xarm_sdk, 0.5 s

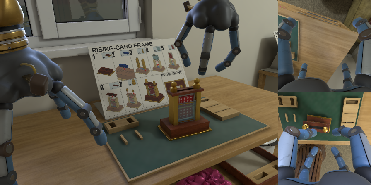R 574 -312 985, 18 -2 -98, -75 -65 -12, 69, tips 0 -44 179, 45 -1 179, 0 45 179, -44 0 179. L 545 144 907, 2 -10 -99, -83 56 -7, 195, tips 0 110 179, 110 0 179, 0 -110 179, -110 0 179. Base. Camera 154 155 1127, 81 -47 -35, -52 -85 -5
right.set_servo_cartesian([574.5, -312.0, 985.0, -173.0, -7.6, -49.8])
right.set_gripper_position(302)
right.move_thumb(0.0, -44.3, 178.7)
right.move_index(44.6, -0.6, 178.8)
right.move_middle(0.0, 44.6, 178.8)
right.move_ring(-44.1, 0.2, 178.8)
left.set_servo_cartesian([545.3, 143.8, 907.0, -176.0, -4.2, -124.2])
left.set_gripper_position(850)
left.move_thumb(0.0, 109.8, 178.8)
left.move_index(109.8, 0.0, 178.8)
left.move_middle(0.0, -109.8, 178.8)
left.move_ring(-109.8, 0.0, 178.8)
base.move(0.0, 0.0, 0.0)

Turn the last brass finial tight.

right.set_servo_cartesian([562.3, -310.8, 989.6, -171.2, -12.5, -44.8])
right.move_thumb(0.0, -45.1, 179.3)
right.move_index(44.8, -0.5, 178.7)
right.move_middle(-0.3, 44.9, 178.8)
right.move_ring(-44.2, 0.1, 178.8)
left.set_servo_cartesian([546.4, 143.4, 906.3, -176.1, -4.2, -124.2])
base.move(0.0, 0.1, 0.0)
